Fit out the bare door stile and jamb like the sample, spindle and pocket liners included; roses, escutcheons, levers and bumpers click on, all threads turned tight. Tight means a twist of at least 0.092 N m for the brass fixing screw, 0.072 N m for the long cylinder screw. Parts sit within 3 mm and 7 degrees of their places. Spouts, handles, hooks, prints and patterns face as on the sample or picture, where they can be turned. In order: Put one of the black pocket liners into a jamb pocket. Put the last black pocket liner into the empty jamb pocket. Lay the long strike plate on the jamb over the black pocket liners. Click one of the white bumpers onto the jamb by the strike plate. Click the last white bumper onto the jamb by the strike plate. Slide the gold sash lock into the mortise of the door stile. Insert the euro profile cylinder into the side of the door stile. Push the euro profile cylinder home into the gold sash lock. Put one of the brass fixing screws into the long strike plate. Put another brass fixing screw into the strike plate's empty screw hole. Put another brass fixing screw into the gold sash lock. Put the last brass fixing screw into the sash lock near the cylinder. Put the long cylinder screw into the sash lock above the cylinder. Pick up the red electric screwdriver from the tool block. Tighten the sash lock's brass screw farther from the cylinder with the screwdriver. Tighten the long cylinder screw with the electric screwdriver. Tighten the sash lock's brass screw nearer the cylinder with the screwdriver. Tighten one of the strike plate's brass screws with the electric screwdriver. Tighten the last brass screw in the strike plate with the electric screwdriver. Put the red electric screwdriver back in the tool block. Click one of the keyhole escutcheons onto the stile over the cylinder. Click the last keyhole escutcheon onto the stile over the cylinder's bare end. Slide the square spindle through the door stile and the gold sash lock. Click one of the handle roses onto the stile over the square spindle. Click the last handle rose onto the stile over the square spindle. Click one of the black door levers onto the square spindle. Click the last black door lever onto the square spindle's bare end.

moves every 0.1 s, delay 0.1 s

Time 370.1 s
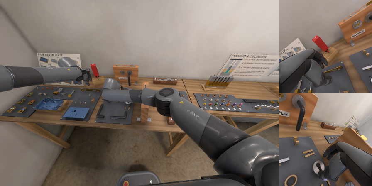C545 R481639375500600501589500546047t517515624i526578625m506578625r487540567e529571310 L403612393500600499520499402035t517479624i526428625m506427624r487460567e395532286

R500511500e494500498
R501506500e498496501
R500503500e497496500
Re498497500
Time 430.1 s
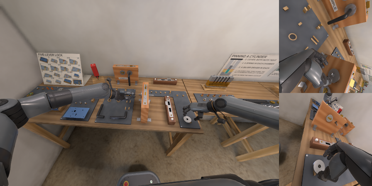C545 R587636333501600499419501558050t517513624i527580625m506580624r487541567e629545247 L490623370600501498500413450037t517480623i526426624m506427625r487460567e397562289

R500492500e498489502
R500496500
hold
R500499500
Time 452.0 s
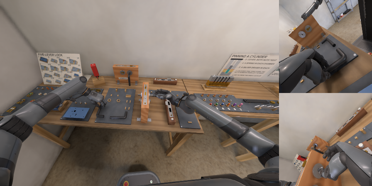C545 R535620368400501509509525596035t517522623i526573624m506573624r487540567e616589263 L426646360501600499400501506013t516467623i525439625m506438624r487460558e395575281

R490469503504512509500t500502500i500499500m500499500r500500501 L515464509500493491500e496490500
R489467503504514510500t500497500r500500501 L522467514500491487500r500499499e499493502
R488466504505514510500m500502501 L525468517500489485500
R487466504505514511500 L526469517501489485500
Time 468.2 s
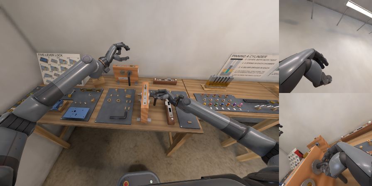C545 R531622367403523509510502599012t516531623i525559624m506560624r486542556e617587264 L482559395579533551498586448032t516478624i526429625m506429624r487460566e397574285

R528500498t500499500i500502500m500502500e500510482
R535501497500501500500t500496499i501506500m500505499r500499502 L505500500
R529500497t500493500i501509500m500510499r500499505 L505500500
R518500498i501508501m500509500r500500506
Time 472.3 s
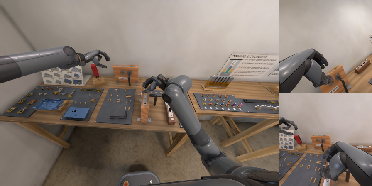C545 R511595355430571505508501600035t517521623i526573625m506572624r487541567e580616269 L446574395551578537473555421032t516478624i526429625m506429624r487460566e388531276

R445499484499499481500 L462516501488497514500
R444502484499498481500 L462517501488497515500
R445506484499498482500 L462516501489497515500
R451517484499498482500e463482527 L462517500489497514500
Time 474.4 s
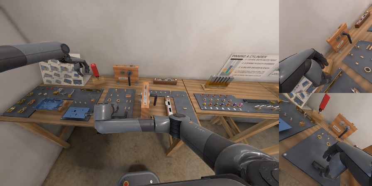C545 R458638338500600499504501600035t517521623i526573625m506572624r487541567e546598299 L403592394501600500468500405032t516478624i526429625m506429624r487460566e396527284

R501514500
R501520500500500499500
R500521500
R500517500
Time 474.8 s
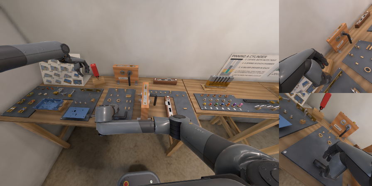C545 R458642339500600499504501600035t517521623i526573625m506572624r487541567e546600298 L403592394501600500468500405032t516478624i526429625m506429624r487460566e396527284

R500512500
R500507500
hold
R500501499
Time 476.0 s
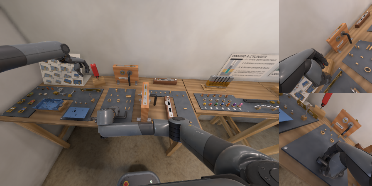C545 R458649339500600500504500600022t517527623i525566625m506566624r487541567e546601297 L403592394501600500468500405032t516478624i526429625m506429624r487460566e396527284

Rt500503500i500496500m500495500
Rt500501500i500496500m500495500
Rt500507498i500498499m500497498r500500499
Rt502521493i499491497m500492496r500500497
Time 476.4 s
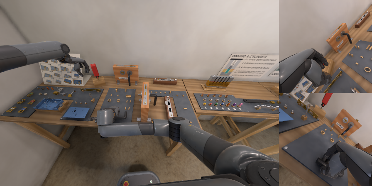C545 R458649338500600499504501600016t517528624i525561625m506562625r487541567e546601297 L403592394501600500468500405032t516478624i526429625m506429624r487460566e396527284

Rt504534485i499486493m500486492
R501501501t505536484i499484493m500484492r500500497
Ri499482493m500483492r500500497
Rr500500497
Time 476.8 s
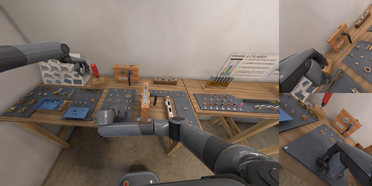C545 R458649338500600499504501600013t517531623i525560624m506561624r487541564e546601297 L403592394501600500468500405032t516478624i526429625m506429624r487460566e396527284

Rr500500497
Rr500500497
hold
R500499500r500501497
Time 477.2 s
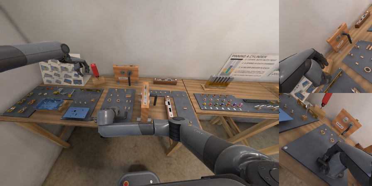C545 R458649339500600499504501600013t517531623i525560624m506561624r487541560e546601297 L403592394501600500468500405032t516478624i526429625m506429624r487460566e396527284

R500493500e501496504
R500484501
R502474504498501502500r500501499
R504469508495502503500 L501499499t500501500i500499500m500499500
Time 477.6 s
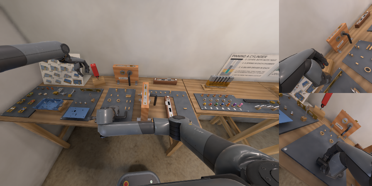C545 R458646339500600499504501600013t517531623i525560624m506561624r487542557e546600298 L403592394501600500468500405032t516478624i526429625m506429624r487460566e396527284

R507472517492505506500 L507500495501500501500
R509478525489507509500e507493507 L515502491503501501500
R511481528487508511500e511487512 L524503485504502501500
R512481529487509511500e513481515 L533503479505503502500
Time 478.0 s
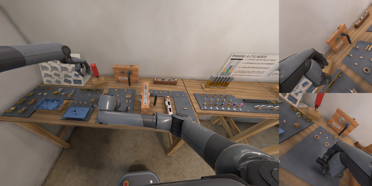C545 R460635345491599488510513599013t517531623i525560624m506561624r486542557e549597300 L406592392500600502467502405034t516478624i526428625m506428624r487460566e394525282

R512481528487509511500e510484512 L541503474507504502500
R512481528487508511500e505490508 L545504472508505502500
R511482527487508511500e502493505 L547505472509506502500
R511483527487508510500 L547505473509507502500e485512484
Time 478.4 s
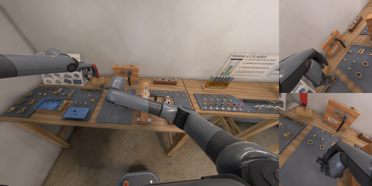C545 R464627357472592472518534592013t517531623i525560624m506561624r486542557e552591305 L422594382497599512462510408034t516478624i526428625m506428625r487460566e391519273

R511484527487509510500 L549505475511508502500
R511483528487509510500 L548505477513508502500
R511483528488508511500e499484510 L550504478515509503500
R512483527488508511500e499482511 L550503480516509503500
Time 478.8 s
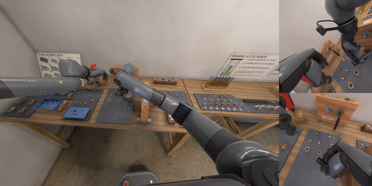C545 R468619368454579460523554581013t517531623i525560624m506561624r486542557e552588307 L443596372495596528452522415034t516478624i526428625m506428625r487460566e385526268

R513482528487509511500 L550502481516510503500
R512483527487509510500 L549503481516510504500
R510485525488508509500 L548504481516510504500
R508486522490507508500 L547505482516510504500e507523519
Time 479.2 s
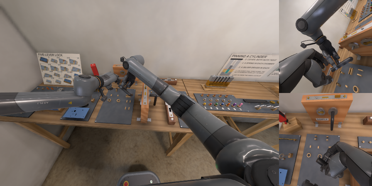C545 R473611380437561453521572566013t517531623i525560624m506561624r486542557e549579311 L464597364495587550439537430034t516478624i526428625m506428625r487460566e383537271

R506489515493505507500 L545511489515509503500e513524525
R504493509496503504500 L540518499513508503500
R503497505497502502500 L527524511508505502500
R501499503 L513525519504503501500
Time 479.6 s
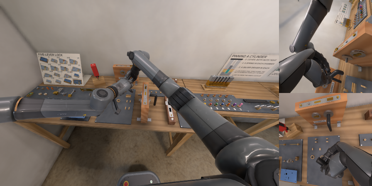C545 R475606386427549452518581555013t517531623i525560624m506561624r486542557e546572314 L483601361498574567429546447034t516478624i526428625m506428625r487460566e389548281

L503521518
R499499500 L500513512
L499506507
L500502503
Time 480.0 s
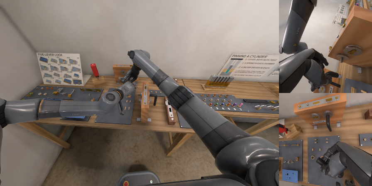C545 R475606387427548452518582554013t517531623i525560624m506561624r486542557e545571314 L486610367499571570427547451034t516478624i526428625m506428625r487460566e393556286

L500501501
hold
hold
hold
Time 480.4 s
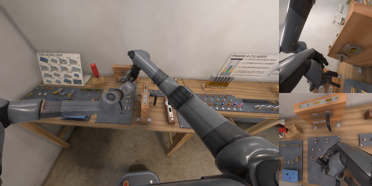C545 R475606387427548452518582554013t517531623i525560624m506561624r486542557e545571314 L486610368499571570427547451034t516478624i526428625m506428625r487460566e393557286

hold
L500504503501500501500
L499509506
L499511508501500501500
L500510509501500501500
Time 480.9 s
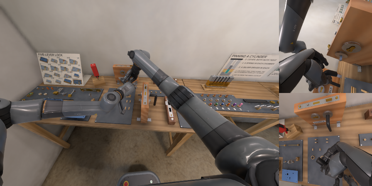C545 R475606387427548452518582554013t517531623i525560624m506561624r486542557e545571314 L486612370499571570427547451034t516478624i526428625m506428625r487460566e394558287

L500508508e504502504
L500506506e503501503
L500503504
hold
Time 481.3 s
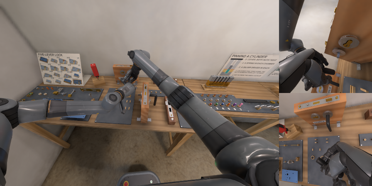C545 R475606387427548452518582554013t517531623i525560624m506561624r486542557e545571314 L486616373498570571426547452034t516478624i526428625m506428625r487460566e396560288

L500501500
Lt500497500i500504500m500503500
Lt500495500i499506500m500505500
Lt500495500i499506500
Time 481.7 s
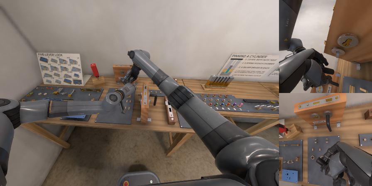C545 R475606387427548452518582554013t517531623i525560624m506561624r486542557e545571314 L486617374498570571426547452033t516478624i526429625m506428624r487460566e396561288

Lt500495500i499506500m500505500
Lt500496500i499506500m500505500
Lt500496500i499506500m500505500
Lt500496500i499507499m500505500
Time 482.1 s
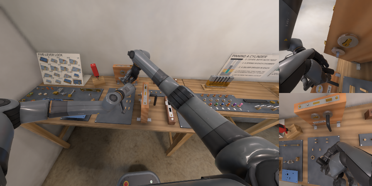C545 R475606387427548452518582554013t517531623i525560624m506561624r486542557e545571314 L486617374498570571426547452020t517472624i525436625m506435625r487460566e396561288

Lt500495500i500502499m500505500
Lt501500500m500505500
Lt500501500m500505500
Lt501490497i499506498m500504498
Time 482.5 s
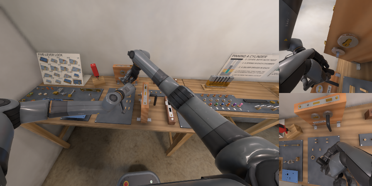C545 R475606387427548452518582554013t517531623i525560624m506561624r486542557e545571314 L486617374498570571426547452014t517470624i525439625m506440625r487460566e396561288

Lt503472490i499514495m500510494r500500498
Lt504466485i499517494m500512492r500500497
Lt504468487m500513493
Lt504469487i499517494m500514493r500500497
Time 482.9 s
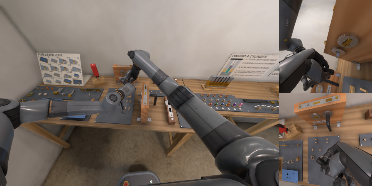C545 R475606387427548452518582554013t517531623i525560624m506561624r486542557e545571314 L486617374498570571426547452010t516467623i525440624m506441624r487460564e396561288

Lt504469486i499518493m500515492r500500497
L500499500t505468485
Lt505467485i498519492r500500497
Rt505533485i498481492m500482491 Lt505467484m500516491
Lt505466484i498520492r500499497
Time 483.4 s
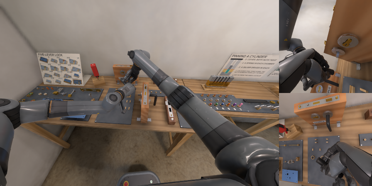C545 R475606387427548452518582554013t517531623i525560624m506561624r486542557e545571314 L486617374498570571426547452009t516466623i525440625m506441624r487460561e396561288

Lt505465483i498520491m500517491
Rt502518495i499490497m500491496 Lt505465482i498521491r500499498
Rt500501500i500501500m500499500 Lt506464482m500518490r500499498
Rt500499500m500501500 Lt506463481i498522491r500499499
Rt500499500i500502500m500502500 Li498522490r500499499
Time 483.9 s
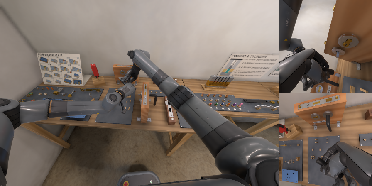C545 R475606387427548452518582554014t516530623i525560624m506561625r486542557e545571314 L486617374498570571426547452009t516466623i525440625m506441624r487458557e396561288

Rt500499500i500502500m500502500 Lt506462480i498523490m500519489
Rt500498500i500503500m500503500 Lt506461479
Rt500493500i501508500m500508500r500499504 Li498524489
Rt500492500r500499505
Rt500495500r500499505
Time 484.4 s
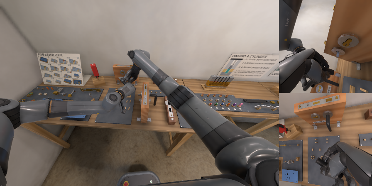C545 R475606387427548452518582554023t516526623i525565625m506566625r487542557e545571314 L486617374498570571426547451009t516466623i525440625m506441624r486457556e396561288

Rt500499500r500499505
Ri500501500r500499505
hold
R503498501
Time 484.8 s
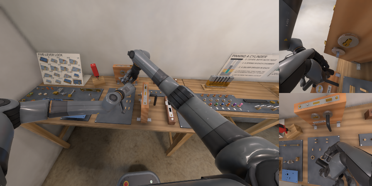C545 R475606387427548452518582554033t517522623i526571625m506571625r487540564e545571314 L486617374498570571426547452009t516466623i525440625m506441624r486457556e396561288

R508494505r500500501
R514490509
R519487512
R520487513 L500500500499500499500
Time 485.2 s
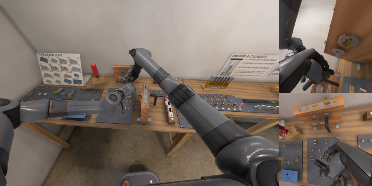C545 R478604389427548452518582554033t517522623i526571625m506571625r487540566e545569315 L486617374498570571426547452009t516466623i525440625m506441624r486457556e396561288

R517489510 L500499500498500497500
R510493506 L499499500495500494500
L498498500493499491500
L497498500491499489500
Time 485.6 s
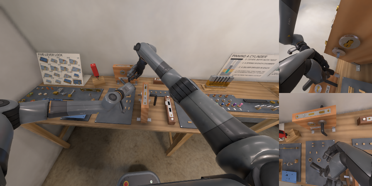C545 R485599394427548452518582554033t517522623i526571625m506571625r487540566e545562316 L486617374501573568429549450009t516466623i525440625m506441624r486457556e395561287

L496498500489499487500
L496498500488499486500
L497498500488498486500
L497498500488498486500
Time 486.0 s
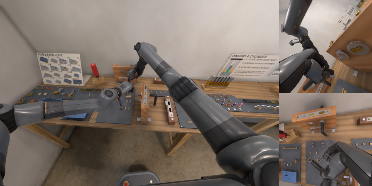C545 R485599394427548452518582554033t517522623i526571625m506571625r487540566e545562316 L485616374515581556439552441009t516466623i525440625m506441624r486457556e393563284

L497498500489499486500
L496499500489499486500
L496500500488498486500
L497499501488498486500
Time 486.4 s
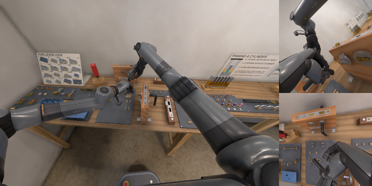C545 R485599394427548452518582554033t517522623i526571625m506571625r487540566e545562316 L484616373531585542452552430009t516466623i525440625m506441624r486457556e391566281

L497499501488499486500
L497499500488499486500
L497500500489498486500
L497500500489498486500
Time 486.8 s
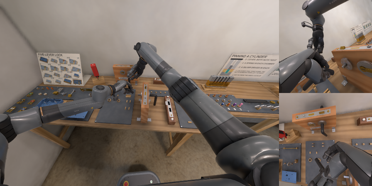C545 R485599394427548452518582554033t517522623i526571625m506571625r487540566e545562316 L483616373549583527464547420009t516466623i525440625m506441624r486457556e390569279

L497500500488499486500
L497500500488499486500
L497500500489498486500
L497501500489498486500
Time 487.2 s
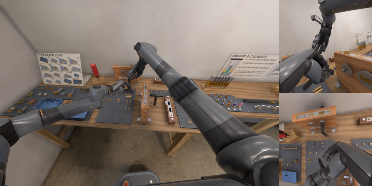C545 R485599394427548452518582554033t517522623i526571625m506571625r487540566e545562316 L483616373563576516474540412009t516466623i525440625m506441624r486457556e390573277

L497500500488498486500
L496500499488499486500
L495501499488499486500
L495501499488498486500
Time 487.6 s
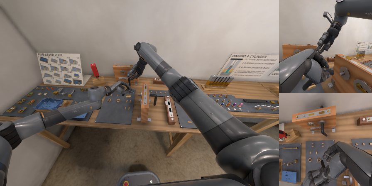C545 R485599394427548452518582554033t517522623i526571625m506571625r487540566e545562316 L482615372579561505485527405009t516466623i525440625m506441624r486457556e391576276

L495500498488498486500e501509495
L494500498489498486500
L494500497489499486500
L496503497489499487500
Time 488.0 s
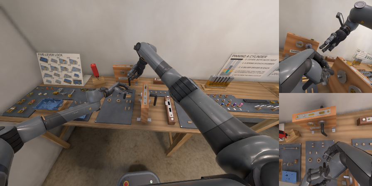C545 R485599394427548452518582554033t517522623i526571625m506571625r487540566e545562316 L480615371590543498492513401009t516466623i525440625m506441624r486457556e391579274

L498509497490499489500
L501513498493499493500
L503513499
L504510499
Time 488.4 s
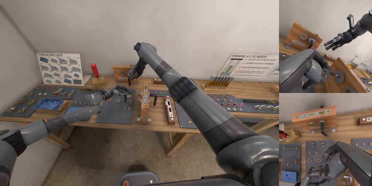C545 R485599394427548452518582554033t517522623i526571625m506571625r487540566e545562316 L479617370596528494494501400009t516466623i525440625m506441624r486457556e392583273

L502506500500500500500
L501502500t507462480m500520488
hold
hold
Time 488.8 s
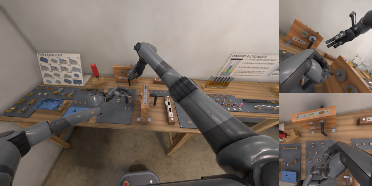C545 R485599394427548452518582554033t517522623i526571625m506571625r487540566e545562316 L480621370596526494494499400009t516466623i525440625m506441624r486457556e394585273

hold
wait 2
L505500499500499499500
L510501498500498498500
L513502498500497498500
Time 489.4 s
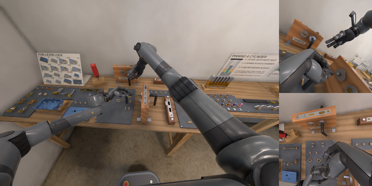C545 R485599394427548452518582554033t517522623i526571625m506571625r487540566e545562316 L481621370596526495495499400009t516466623i525440625m506441624r486457556e394585273

L514502498500497498500
L512502498500498498500
L509502499500498498500
L506500499
